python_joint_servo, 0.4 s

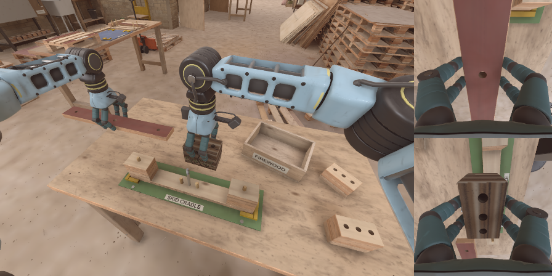R joints 106 4 -94 79 -74 90 87, 447 64 213, 0 0 -100, -98 21 0, 51, tips 19 -34 130, 19 34 131, -19 34 131, -19 -34 131. L joints 110 47 -120 57 109 -85 -5, 575 421 166, 0 0 -100, -98 18 0, 51, tips 19 33 130, 19 -34 131, -19 -34 131, -19 33 131. Torso joints 711. Base. Camera 136 14 563, 70 9 -71, 13 -99 0
right.servo_j([1.850, 0.065, -1.634, 1.374, -1.294, 1.575, 1.517])
right.gripper.move(0.051)
right.move_thumb(0.019, -0.034, 0.130)
right.move_index(0.019, 0.034, 0.131)
right.move_middle(-0.019, 0.034, 0.131)
right.move_ring(-0.019, -0.034, 0.131)
left.servo_j([1.925, 0.825, -2.101, 1.003, 1.910, -1.479, -0.082])
left.gripper.move(0.051)
left.move_thumb(0.019, 0.033, 0.130)
left.move_index(0.019, -0.034, 0.131)
left.move_middle(-0.019, -0.034, 0.131)
left.move_ring(-0.019, 0.033, 0.131)
torso.move(0.711)
base.move(0.000, 0.000, 0.000)

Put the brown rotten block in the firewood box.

right.servo_j([1.825, 0.376, -1.697, 1.465, -1.340, 1.562, 1.384])
right.gripper.move(0.037)
right.move_thumb(0.019, -0.011, 0.124)
right.move_index(0.019, -0.002, 0.118)
right.move_middle(-0.019, -0.003, 0.118)
right.move_ring(-0.019, 0.003, 0.118)
left.servo_j([1.928, 0.829, -2.101, 1.007, 1.908, -1.479, -0.082])
left.gripper.move(0.036)
left.move_thumb(0.019, 0.010, 0.124)
left.move_index(0.019, 0.002, 0.118)
left.move_middle(-0.019, 0.003, 0.118)
left.move_ring(-0.019, -0.002, 0.118)
